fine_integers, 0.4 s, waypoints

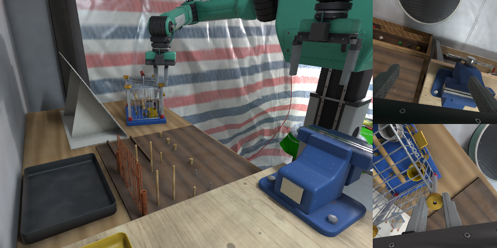R 435 -435 168, 0 0 -100, -78 63 0, 24. L 323 100 283, 0 0 -100, 0 100 0, 110. Base. Camera 911 373 387, -55 -74 -39, -81 59 2
43483,-43545,16769,-13478,28343,58,2377,32337,10011,28251,1,-31393,-28,11000,0,0,0

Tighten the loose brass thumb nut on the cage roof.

43437,-43581,16771,-17828,25838,81,3377,32312,9989,28265,0,-31391,-18,11000,-12,3,-4
